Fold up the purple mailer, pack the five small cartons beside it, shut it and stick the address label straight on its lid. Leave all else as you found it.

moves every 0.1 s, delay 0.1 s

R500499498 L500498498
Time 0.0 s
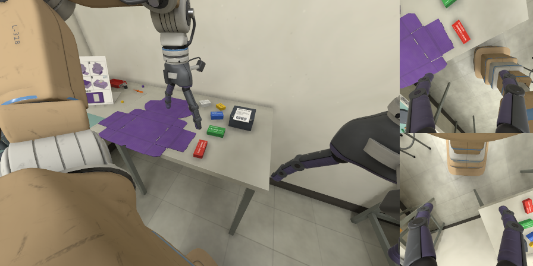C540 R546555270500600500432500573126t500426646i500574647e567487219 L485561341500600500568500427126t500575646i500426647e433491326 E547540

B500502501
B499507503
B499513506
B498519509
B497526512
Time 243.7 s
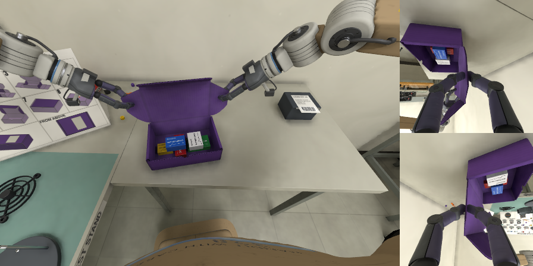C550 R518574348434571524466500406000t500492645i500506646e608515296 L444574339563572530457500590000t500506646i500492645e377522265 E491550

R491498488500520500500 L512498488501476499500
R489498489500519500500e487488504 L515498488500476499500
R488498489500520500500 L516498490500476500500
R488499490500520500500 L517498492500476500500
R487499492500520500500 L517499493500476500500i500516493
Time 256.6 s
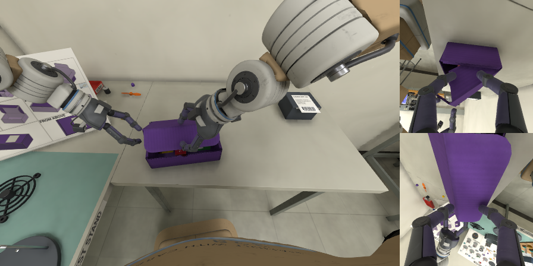C550 R488576310446579529513542410047t500468646i500532646e575499301 L452591319557582507481505598040t500528646i500472646e381520268 E491550

L507519501
R500506502e499503502 L503514499
R500515506i500500501e498511507 L501506498500500500500
R500514510
R499507513
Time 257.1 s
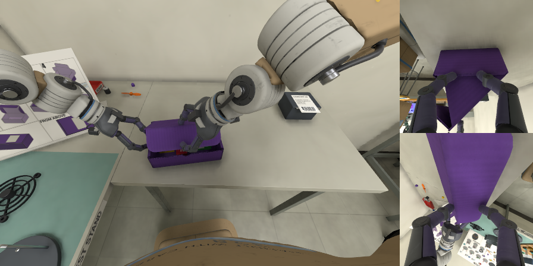C550 R488580312446579529513542410049t500468646i500533647e575502303 L454597320557581509486499599039t500528646i500473646e382523270 E491550

R499507514501500500500 Li500499501
R499512512503500500500i500497499
R500515510500500500500i500496499 Lt500501500
R500514508495500500500i500496499
R501511505494500500500 Li500498502
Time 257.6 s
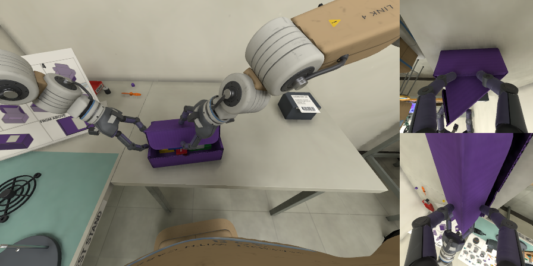C550 R487586319446579528513541410050t500468646i500534647e575508306 L454597320557581509486499599039t500528646i500473646e382523270 E491550

R501508502496500500500i500495499
R501506498i500493499
R502506495
R502506493498500499500i500491499
R502506493496500499500t500503500i500490499 Li500497502
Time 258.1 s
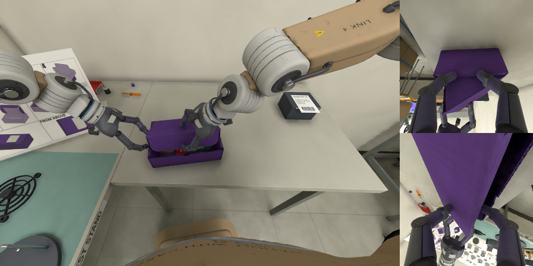C550 R487590318446580524513536408054t500465646i500536647e575511307 L454597320558581508486500599039t500528646i500473646e382523270 E491550

R502505493495500499500 Lt500501501
R502505493494500499500t500506500i500490499
R501503495495500499500t500507500i500490499 Li500497502
Rt500508500i500490499
Rt500509499 Li500497502
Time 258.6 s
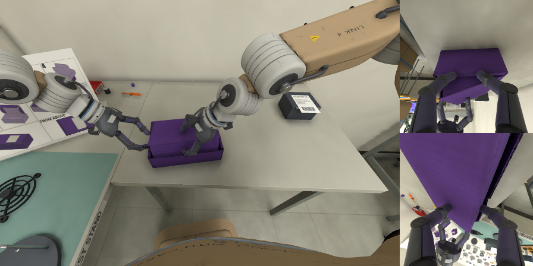C550 R487592316447583518514529405054t500463647i500533647e575512308 L454597320558581508486500599039t500528646i500473647e382523270 E491550

Rt500510499i500490498
Rt500511498i500489498
R501501497494500499500t500512498 Li500496501
R501502496487500498500
R501502499482500498500t500511498 Lt500502500
R500503502481500497500t500510498
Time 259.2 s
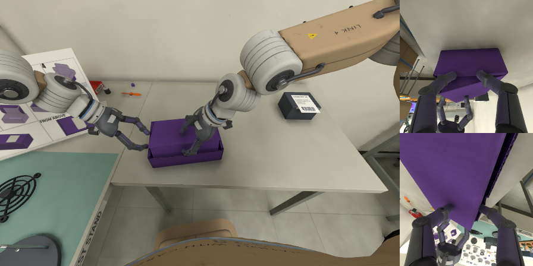C550 R487593315448585508514518403045t500468646i500530647e575514308 L454597320558581508486500599039t500528646i500472646e382523270 E491550

R500504507483500497500i500493498e492507503 Li500496502
R500505510487500498500t500507499e490508503
R500506509495500500500t500503499e493506502 Li500495502
R500507505503500501500t500498501e498503501
R500505501505500501500t500495501e500503501
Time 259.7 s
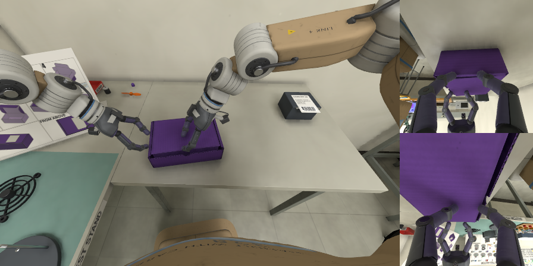C550 R487595319451587491514498401037t500477644i500530646e573517309 L454597320557581508486500599041t500529646i500472647e382523270 E491550

Rt500498502i500494499 L502501498
R508488500t500501501i500492499 L500494498
R519472502t500506499i500486497 L497484497
R532468502t500498501i500499501 L492477497i500500499
R543476501t500496501 L487478496t500499500i500503499
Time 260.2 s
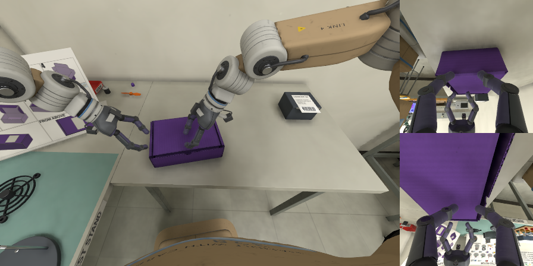C551 R492589319450587495514502401025t500479645i500521645e581512306 L453593319557582508486500599045t500530646i500468648e380521267 E491550

R535487500 L489486497
R518495500 L495493499
hold
Ri500501500
L500499498
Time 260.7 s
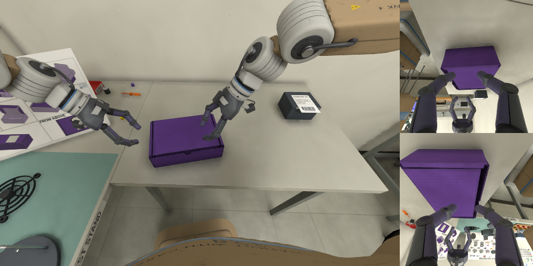C550 R503585320450587494514502401035t500474646i500525647e589511304 L449588319557582508486500599042t500529646i500471647e379519266 E491550

hold
hold
R520493500 L492493498
R540488501 L483488497
R549486501 L481486495
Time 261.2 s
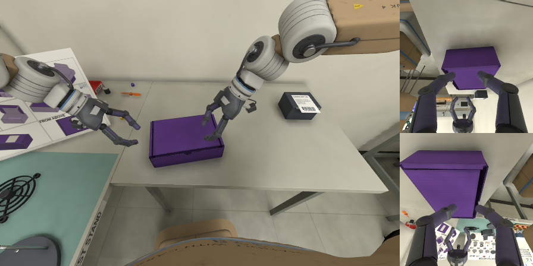C551 R509583321450587494514502401036t500474646i500526647e597511301 L446587319557582508486500599041t500529646i500471647e377518263 E491550

R547487502 L481487495
R530492502 L488492497
R510497500
L499499500
hold
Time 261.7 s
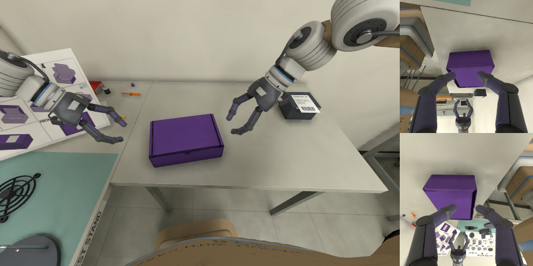C550 R524579322450586494514502401036t500474646i500526647e606511295 L439583318557582508486500599041t500529646i500471647e375517260 E491550

hold
hold
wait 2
L500499500
hold
hold
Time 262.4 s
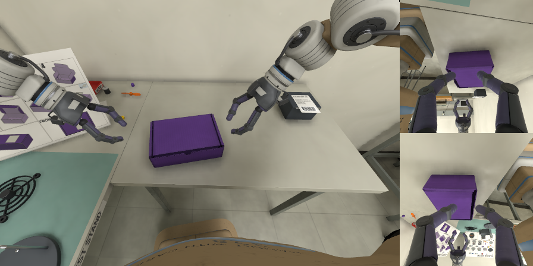C550 R524579322450587494514501401036t500474646i500526647e606510295 L439583318557582508486500599041t500529646i500471647e375517260 E491550

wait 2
Re500511505
Re501520508
Re500523509
Re498522509
Re498520508
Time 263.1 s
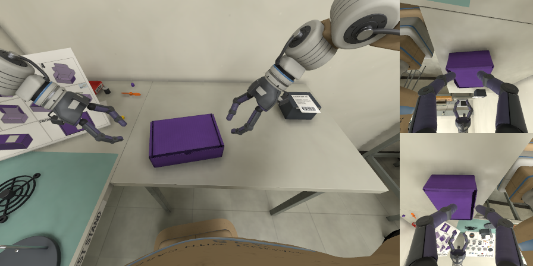C550 R524579322450586494514501401036t500474646i500526647e607519298 L439583318557582508486500599041t500529646i500471647e375517260 E491550

R505499500502500500500t500505500i500494500e501520505
R524500502508500502500
R543501505514500504500t500505500
R552501506516500505500t500501499i500497499
R551502506516500504500t500505499i500492498
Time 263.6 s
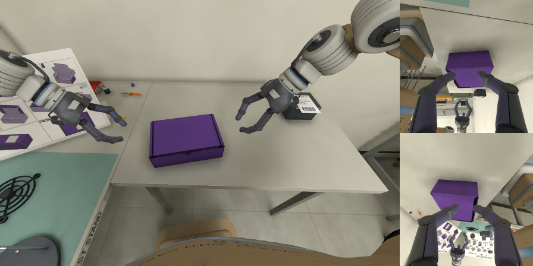C550 R536580324447584507514516402025t500479646i500521647e622529288 L439583318557582508486500599041t500529646i500471647e375517260 E491550

R550502507517500504500t500501500i500498500
R551502507517500504500t500505499i500493498
R551502507516500504500t500499500i500501500
R551502507516500505500t500500501i500502501
R551502507517500505500
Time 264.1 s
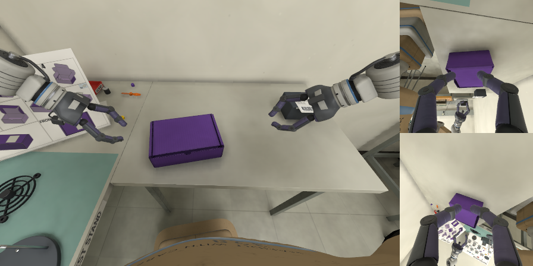C550 R564581329440574531511546412017t500482645i500515645e639536260 L439583318557582508486500599041t500529646i500471647e375517261 E491550

R550502507517500504500
R550501507517500504500
R550502507517500504500
R549502508517500505500e502503478
R550502508517500505500e501505486
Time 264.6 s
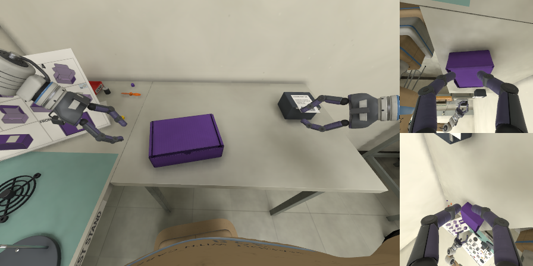C550 R591583334434555551506572430020t500482646i500518647e642538240 L439583318557582508486500599041t500529646i500471647e375517261 E491550

R550502508517500505500e500504495
R547504508517501504500e500506501
R535510509518501503500
R522516512518501503500
R515518512517501502500
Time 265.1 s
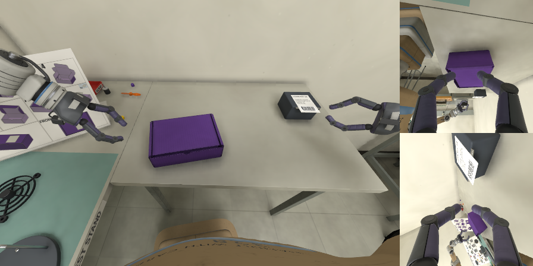C550 R614586340430531565500590457020t500482646i500518647e641542242 L439583318557582508486500599041t500529646i500471647e375517261 E491550

R508515510513502500500e496507533
R505511507509503498500e494501542
R502508506507503498500e488508550
R490504502508498502500e483522545
R483505500508496504500e485533529
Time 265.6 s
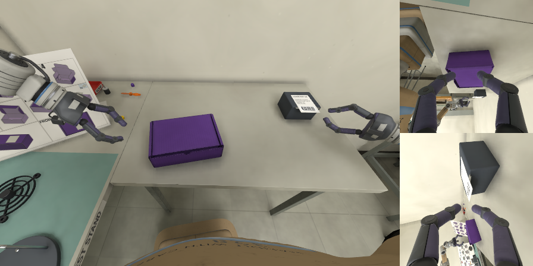C550 R620594345433521571503597475020t500482646i500518647e637547263 L439583318557582508486500599041t500529646i500471647e375517261 E491550

R487507502508498504500e487534512
R493508504508500502500e488535505
R497507502505501501500e492525501
hold
hold
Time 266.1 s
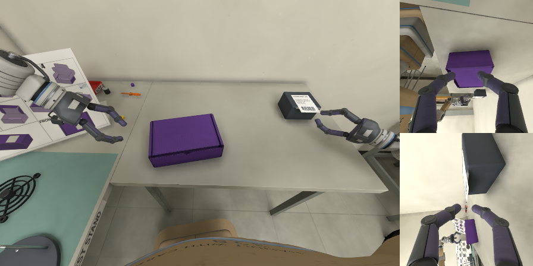C550 R616598346430510571500599486020t500482646i500518647e633560266 L439583318557582508486500599041t500529646i500471647e374517261 E491550

hold
hold
hold
R498497499
hold
R498498498
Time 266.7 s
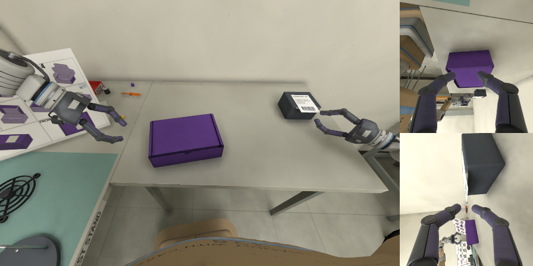C550 R615598347430510571500599486020t500482646i500518647e633560266 L439583318557582508486500599041t500529646i500471647e375517261 E491550

hold
hold
R493500513504500500500t500502500i500498500
R489503526507501500500t500504499i500495499e479535514
R490505526505501500500t500501500i500499500e482527511
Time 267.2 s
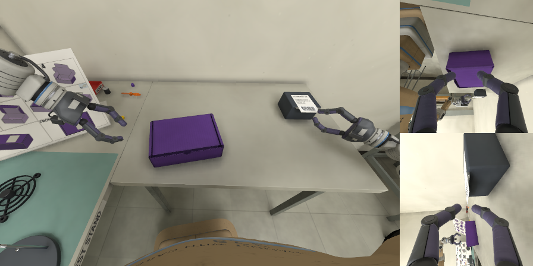C550 R613599352430506571500600491016t500484646i500516647e629567269 L439583318557582508486500599041t500529646i500471647e375517261 E491550

R493501517502501500500t500501500i500499500e491511507
R496499508e496503505
hold
hold
R499498499t500505500i500495500
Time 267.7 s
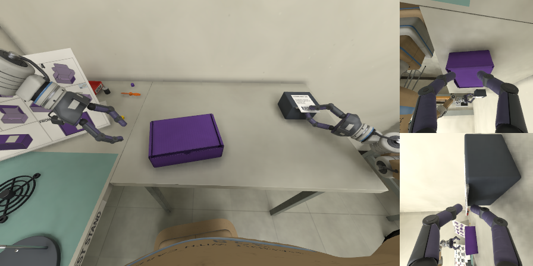C550 R611600357431505572500600493014t500484646i500515647e627569270 L439583318557582508486500599041t500529646i500471647e375517261 E491550

hold
Rt500505500i500495500
Rt500505500i500495500
Rt500505500i500495500
Rt500505500i500495500
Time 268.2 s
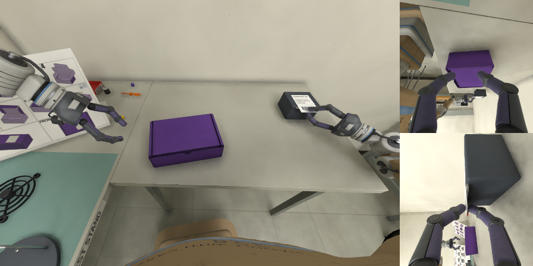C550 R611600357431505572500600493000t500492646i500508647e627569270 L439583318557582508486500599041t500529646i500471647e375517261 E491550

Rt500502499i500498499
Rt500506496i500491495
Rt500511494i500483491
Rt500515492i500479488
Rt500514493i500480489
Rt500514493i500480489
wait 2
R499496498
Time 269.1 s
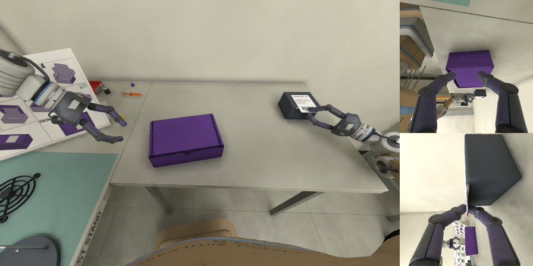C550 R611599357431505572500600493000t500494645i500506646e627569270 L439583318557582508486500599041t500529646i500471647e375517261 E491550

R500494497e505492498
R500493497e507490496
R499490496
R499482491496500500500
R500474485492500500500e527445475
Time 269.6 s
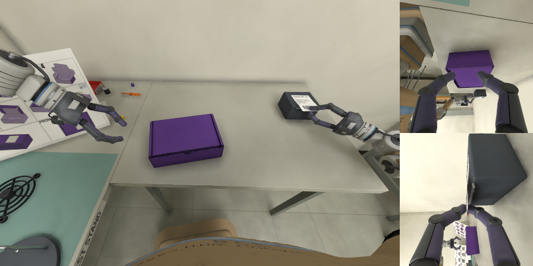C550 R611597357431506572500600492000t500494645i500506645e630564269 L439583318557582508486500599041t500529646i500471647e375517260 E491550

R500471480489500500500e525447463
R498470478489500500500e518457458
R498469478489500500500e512467456
R498470479489499500500e506476462
R498480486493498500500e502489478
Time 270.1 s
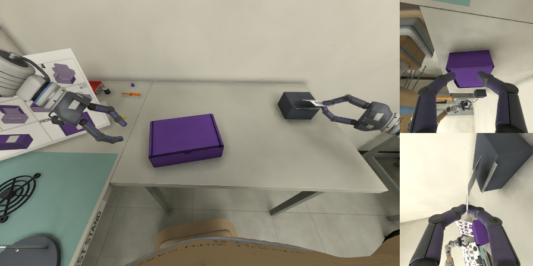C550 R611581346432519570498596472000t500494645i500506645e641538247 L439583318557582508486500599041t500529646i500471647e375517261 E491550

Re501498494
hold
hold
hold
B500500499
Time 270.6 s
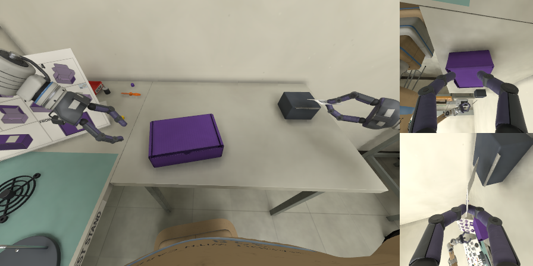C550 R611580345431521569499595469000t500494645i500506645e641537244 L439583318557582508486500599041t500529646i500471647e375517261 E491550

B498501491
B493503474
B488505457
B486506447
B485507442
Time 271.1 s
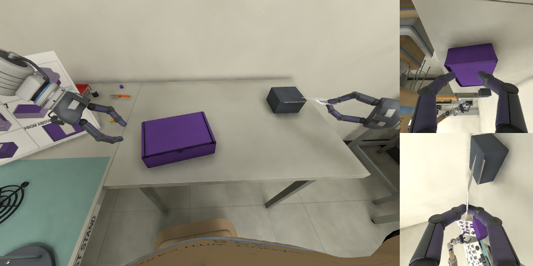C550 R611579345431521569499595469000t500494645i500506645e641537244 L439583318557582508486500599041t500529646i500471647e374517261 E491550

R499498500 B487507448
B490505461
B494502478
hold
hold
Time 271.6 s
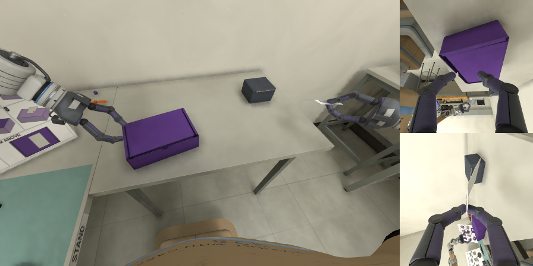C550 R611579345431521569499595469000t500494645i500506645e641537245 L439583319557582508486500599041t500529646i500471647e375517261 E491550

hold
hold
hold
hold
hold
R477498496500498500500 L501499502499499500500t500495500i500506500
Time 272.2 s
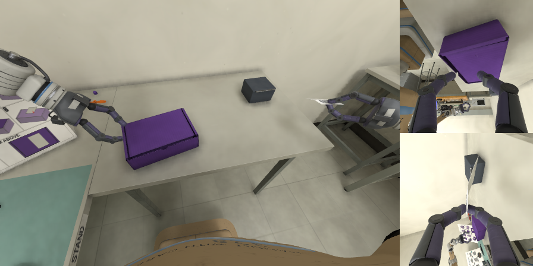C550 R611579345431521569499595469000t500494645i500506645e641537245 L439583318557582508486500599041t500529646i500471647e375517261 E491550

R454497494500496500500 L502499505498497499500
R446497493499495500500 L502500506498496499500t500495500i500506500
R446498492499495500500 L503500506498497499500t500495500i500506500
R445498492500495499500 L504499507498497499500t500495500i500506500
R446498493500495499500 L503499507498497499500t500495500i500506500
